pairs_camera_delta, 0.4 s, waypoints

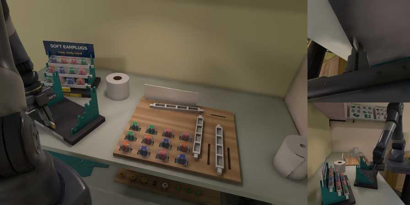R -390 71 794, 25 88 40, 53 -47 70, 4. Base. Camera 1320, 5 -81 -58

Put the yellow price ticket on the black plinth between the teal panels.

position x=+0 y=+0 z=+1 grip=+11 | base forward=+0 left=+0 turn_left=+0.0
